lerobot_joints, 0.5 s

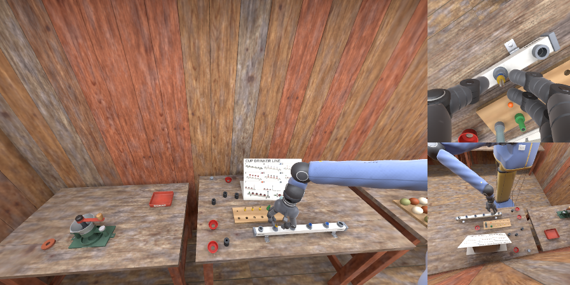R joints 94 77 -121 124 -64 -13 88, 509 -478 112, 3 4 -100, 70 71 5, 27, tips 0 -26 177, 15 24 178, -15 24 178. Torso joints 893. Base. Camera 144 -31 885, 85 -20 -50, -23 -97 -1
{"j1.pos": 94.3, "j2.pos": 76.9, "j3.pos": -120.6, "j4.pos": 123.8, "j5.pos": -64.3, "j6.pos": -13.3, "j7.pos": 88.1, "grip.pos": 18, "thumb_x.pos": 0.0, "thumb_y.pos": -25.6, "thumb_z.pos": 176.8, "index_x.pos": 15.2, "index_y.pos": 24.0, "index_z.pos": 177.8, "middle_x.pos": -15.2, "middle_y.pos": 23.9, "middle_z.pos": 178.1, "t1.pos": 893.3, "forward.pos": 0.0, "left.pos": 0.0, "turn_left.pos": 0.0}

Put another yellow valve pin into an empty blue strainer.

{"j1.pos": 96.2, "j2.pos": 70.8, "j3.pos": -118.7, "j4.pos": 121.7, "j5.pos": -67.6, "j6.pos": -10.1, "j7.pos": 93.2, "grip.pos": 19, "thumb_x.pos": 0.0, "thumb_y.pos": -26.3, "thumb_z.pos": 176.8, "index_x.pos": 15.2, "index_y.pos": 24.9, "index_z.pos": 177.8, "middle_x.pos": -15.2, "middle_y.pos": 24.8, "middle_z.pos": 178.1, "t1.pos": 894.7, "forward.pos": 0.0, "left.pos": 0.0, "turn_left.pos": 0.0}
